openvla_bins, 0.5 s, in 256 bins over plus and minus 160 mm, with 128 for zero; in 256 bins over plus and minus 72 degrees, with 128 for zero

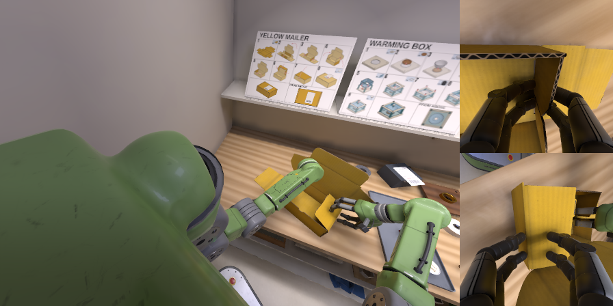R 461 254 651, -33 33 88, -58 -81 9, 32, tips 18 -24 147, 18 24 147, -18 24 147, -18 -25 147. L 295 199 813, -7 52 85, -65 -67 36, 0, tips 19 5 144, 18 -7 143, -18 -6 144, -18 6 145. Base. Head 54 46. Camera 742, 0 -69 -72

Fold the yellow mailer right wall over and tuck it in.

115 153 148 103 144 112 64 128 128 128 128 128 127 128 128 128 128 129 127 127 122 125 119 134 123 0 128 128 128 128 128 128 128 128 128 128 128 128 128 128 128 128 128
